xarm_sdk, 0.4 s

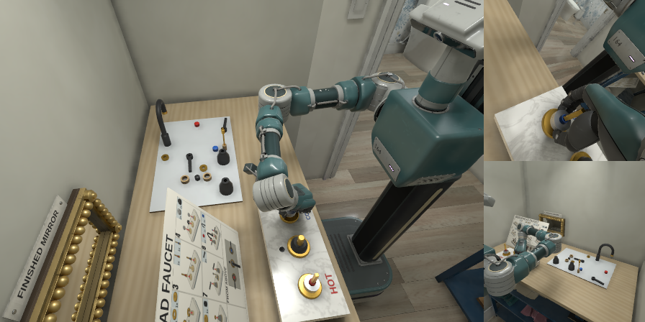R 393 89 83, 2 -1 -100, -85 -52 -1, 30, tips 15 24 124, 24 69 126, 6 70 125, -10 40 61, -21 40 55. Base. Camera 566 456 717, -7 -67 -74, -99 12 -2
arm.set_servo_cartesian([392.9, 89.4, 83.3, -179.4, -1.0, -58.8])
arm.set_gripper_position(268)
arm.move_thumb(15.1, 24.1, 124.2)
arm.move_index(24.5, 69.1, 125.7)
arm.move_middle(6.2, 69.5, 125.3)
arm.move_ring(-9.6, 40.2, 60.5)
arm.move_little(-20.8, 40.2, 54.5)
base.move(0.0, 0.0, 0.0)

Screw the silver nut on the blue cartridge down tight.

arm.set_servo_cartesian([393.0, 89.0, 83.6, -179.3, -0.1, -109.1])
arm.set_gripper_position(136)
arm.move_thumb(16.1, 34.9, 121.6)
arm.move_index(23.3, 61.8, 124.2)
arm.move_middle(6.0, 63.7, 123.3)
arm.move_ring(-9.5, 41.1, 56.5)
arm.move_little(-21.1, 41.0, 51.9)
base.move(0.1, 0.0, 0.0)
